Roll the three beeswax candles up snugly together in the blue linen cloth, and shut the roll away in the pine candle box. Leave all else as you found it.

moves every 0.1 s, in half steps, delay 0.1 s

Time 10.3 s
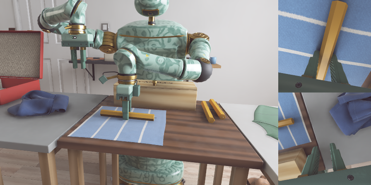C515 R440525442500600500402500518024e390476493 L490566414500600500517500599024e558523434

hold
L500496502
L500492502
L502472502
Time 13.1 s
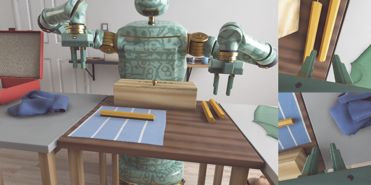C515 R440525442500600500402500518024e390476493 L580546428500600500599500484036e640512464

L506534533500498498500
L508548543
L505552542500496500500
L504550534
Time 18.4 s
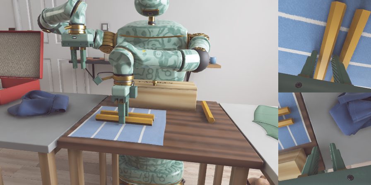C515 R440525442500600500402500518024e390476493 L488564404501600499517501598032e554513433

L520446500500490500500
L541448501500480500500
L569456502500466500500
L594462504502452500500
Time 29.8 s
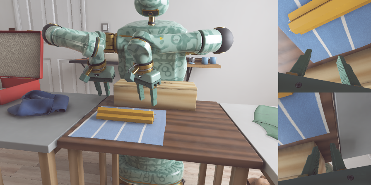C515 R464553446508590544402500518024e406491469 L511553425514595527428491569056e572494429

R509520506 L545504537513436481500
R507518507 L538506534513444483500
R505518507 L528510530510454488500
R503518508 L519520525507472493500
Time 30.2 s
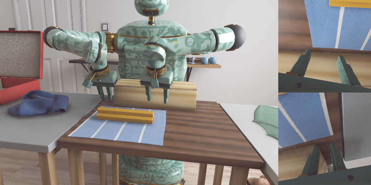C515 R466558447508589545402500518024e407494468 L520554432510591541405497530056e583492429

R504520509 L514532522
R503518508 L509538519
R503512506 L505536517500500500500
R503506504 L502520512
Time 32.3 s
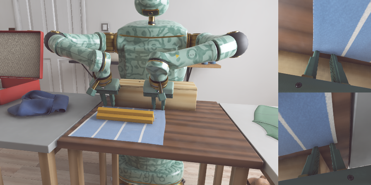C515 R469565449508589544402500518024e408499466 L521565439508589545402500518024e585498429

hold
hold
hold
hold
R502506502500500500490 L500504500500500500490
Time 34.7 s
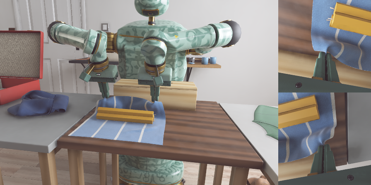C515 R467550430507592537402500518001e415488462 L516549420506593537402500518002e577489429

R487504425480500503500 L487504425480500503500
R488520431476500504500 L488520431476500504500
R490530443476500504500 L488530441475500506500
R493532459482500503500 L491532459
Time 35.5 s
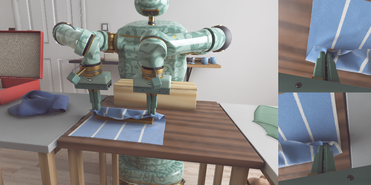C515 R464556408504598517402501518001e422490458 L512555398503599517402500518002e570494429

hold
R500500502
hold
L500498502
R500498500500500502523 L500498502500500500522
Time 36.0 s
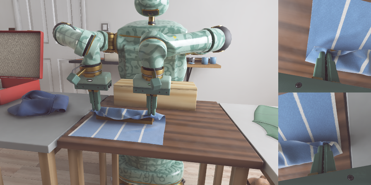C515 R464556408504598517402501518001e422490458 L512555398503599517402500518002e570494429

L500498500
R502498498500500500500 L499500496
R499500496 L499500496
R499500494 L499498494
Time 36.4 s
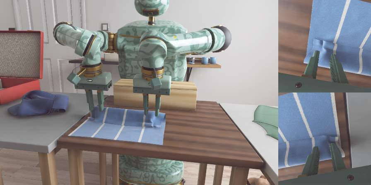C515 R464556407503598517402500518024e423490458 L512555397503599517402500518024e569494429

R499498492 L499498492
R498498490 L498498490
R498498486 L498500486
R492496477492500501500 L500496476494500501500
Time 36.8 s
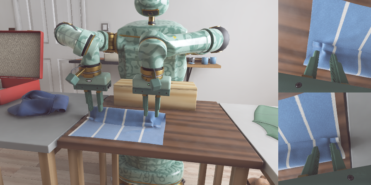C515 R463556405503598517402500518024e424491457 L511555396503599517402500518024e568494429

R481490463480500503500 L503490459482500503500
R472490444468500506500 L505488438467500506500
R467494427457500508500 L504494420455500508500
R470506422451500509500 L500506417451500511500
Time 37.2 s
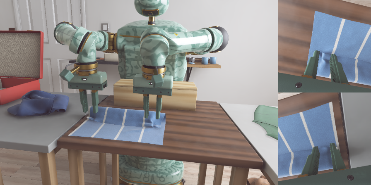C515 R460555397501600505402500518024e424490457 L512554387501600505402500518024e568494429

R478518431453500508500 L495518428453500510500
R489524447463500507500 L493524446463500509500
R494528467476500504500 L494528465478500504500
R496530478 L494530479488500502500
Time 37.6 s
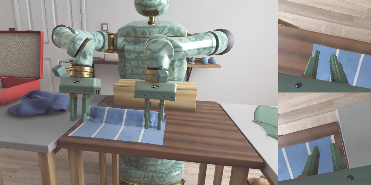C515 R455558383496597474402500518024e420493459 L511557372495596474402500518024e572497429

R498532486496500501500 L496532489
R501524494 L499524494
L500512500
R500500502 L500502502
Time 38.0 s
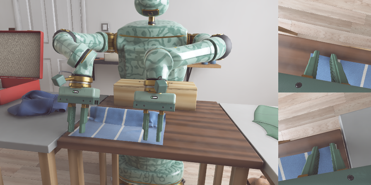C515 R455564380495595470402500518024e421498458 L511563368494595469402500518024e571501429

hold
hold
R500502500 L502500500
R500504502 L504504497
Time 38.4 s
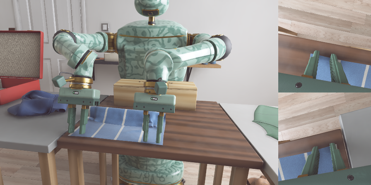C515 R455564380495595470402500518024e421498458 L511564368494595469402500518024e571501429

R500506502 L504506497
R500508500 L502506498
R500508498 L502506498
R500508498 L502508500
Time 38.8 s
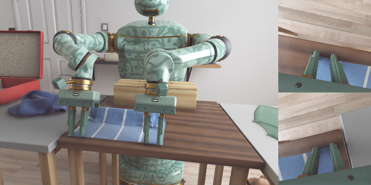C515 R454566380495595470402500518024e422499458 L511565368494595469402500518024e571502429

R504508499 L498506500
R508508499 L492506501
R514508498 L486508502
R516508497 L485508505
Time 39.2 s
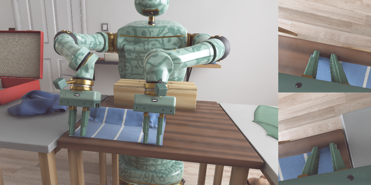C515 R455566379495595469402500518024e422499457 L510565368494595469402500518024e570502429

R512508498 L487508504
hold
hold
hold
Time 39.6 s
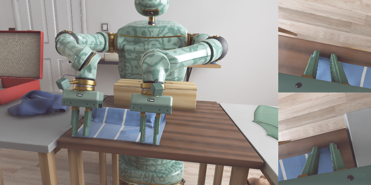C515 R457566379495595469402500518024e424499457 L509565368495595469402500518024e568502429

R502506502500500500490 L496506501502500502490
R504506501500500500490 L496508501502500502490
R504508499502500500490 L496508503500500500493
R504508499502500500493 L496506503500500500493
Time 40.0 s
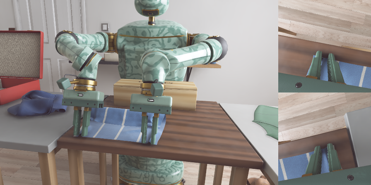C515 R458566379494595469402500518012e424499457 L508565368494595469402500518014e568503429

R504506499500500500494
L494508501502500500495
R502508500502500500495
hold
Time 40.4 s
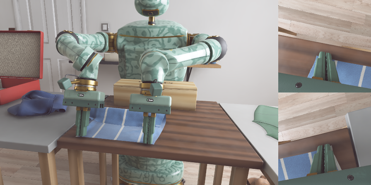C515 R458566379494595469402500518002e424499456 L508565368495595469402500518002e567502429

L498506502500500502500
hold
hold
hold
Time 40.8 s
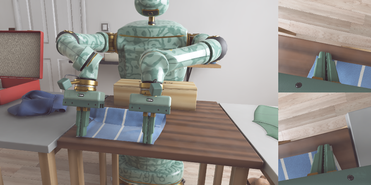C515 R458566379494595470402500518002e425499456 L508565368494595469402500518002e567503429

R504490522 L504490522
R507472541 L508474543502500500500
R508454555 L512456557502500500500
R509446561 L511450563504500499500
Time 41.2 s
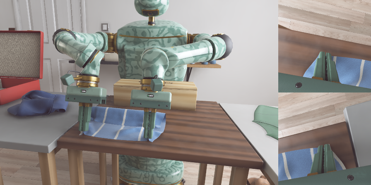C515 R459562384494595470402500518002e422496458 L509561374494595469402500518002e571500429

R509448561504500499500 L511450563
R511452561506500499500 L511452563506500499500
R512456567506500499500 L512456567508500499500
R511464571506500499500 L513464573508500497500
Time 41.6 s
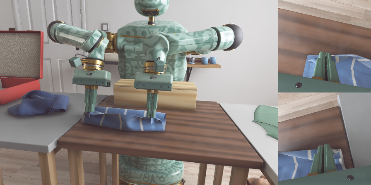C515 R461552396495596471402500517002e414488463 L511551386494596472402499518002e579492429

R511482575508500499500 L514480577508500497500
R512498577510500498500 L514496577508500499500
R513514573510500498500 L515514573510500498500
R511528565510500498500 L512526567510500498500
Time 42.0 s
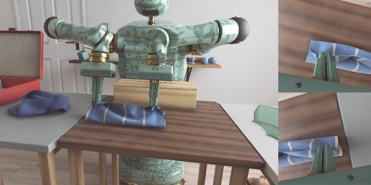C515 R464549412496597476402500517002e409484467 L513548402495597476402499518002e585486430

R506534548 L509532549
R505532530504500499500 L506530532504500499500
R503518516 L503520516
R501506506
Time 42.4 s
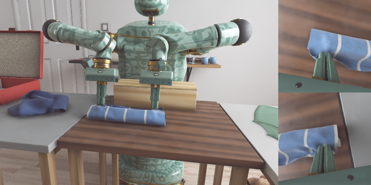C515 R465555420497598480402500517002e407487469 L515555410496598480402499517002e587488430

hold
hold
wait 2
R500500502500500500524 L500498502500500500524
R501500504 L501498504
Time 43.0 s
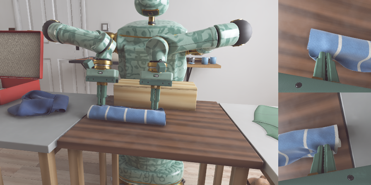C515 R465556421497598480402500517002e406487469 L515555411496598480402499517002e587488430

R501500506 L501500506
R501498508 L501500508
R502498510 L502498510
R502498512 L504498511
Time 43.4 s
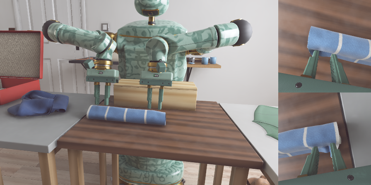C515 R465556422497598480402500517026e406487469 L515555411496598480402499518026e587488430

R502498514 L504498513
R503498516 L503496516
R502488514 L498480514500502500500
R502478510 L494464511500508498500
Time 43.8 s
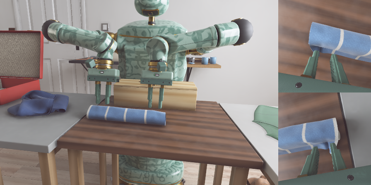C515 R466556424497598480402500517026e405487470 L515555414496598480402499518026e588487430

R497472507 L489466504502526498500
R491472506502504500500 L481480497502544498500
R482472501508510499500 L474492492502556498500
R473472495511514496500 L470494489502562498500
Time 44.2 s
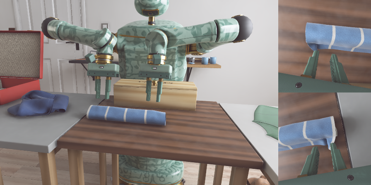C515 R465550426497598480402500518026e405484471 L513549415494598482406500535026e588486431

R462472492515518495500 L468494489504566497500
R458472491517520495500 L468492491502566498500
R456470492517524495500 L470492491502566498500
R456468492517526495500 L470494489502566498500
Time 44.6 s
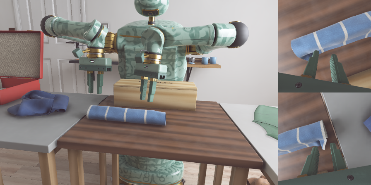C515 R458545424498600491405501530026e402482474 L507548413489599488432501573026e584491429

R460470491511526496500 L470494489502566498500
R466472492506528499500 L470494491502566498500
R472474493502526500500 L470492491502564498500
R481478495500524500500 L472492491502560498500
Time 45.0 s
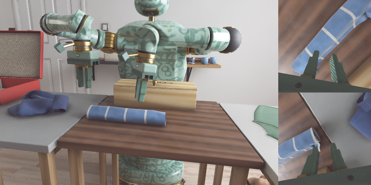C515 R449539422500600500413500548026e401480476 L500547410487599496473500596026e577495429

R485484497500520500500 L476494492500550498500
R489486498500516500500 L483496495500538498500
R494488499500512500500 L489496498500526498500
R496492499500508500500 L494498499500516500500
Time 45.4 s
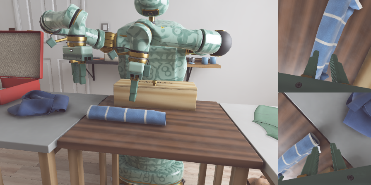C515 R446535421501600500421500561026e400479477 L495546408489599502510499599026e570498429

R496496501500504500500
L500498500
hold
hold
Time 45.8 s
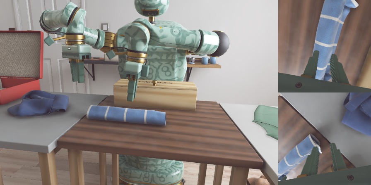C515 R445534421501600500423500564026e400478478 L494546408489599503517499598026e568498429

L487516504500502500534
L473534509500504500500
L473546509
L481548505498502500500
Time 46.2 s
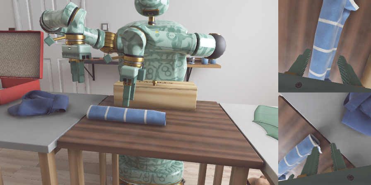C515 R445534421501600500423500564026e400478478 L491550409489599503519499598060e566500429

L491546504
L497538505
L500522502
L502508502500500500500
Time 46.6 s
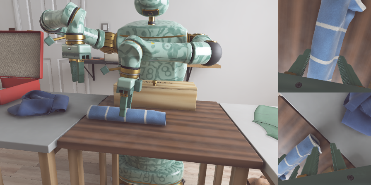C515 R445534421501600500423500564026e400478478 L489559410489599503520499598060e563506430

hold
hold
R500498500500500500518 L500496500500500500460
L500496500500500500460
L498496502500500500470
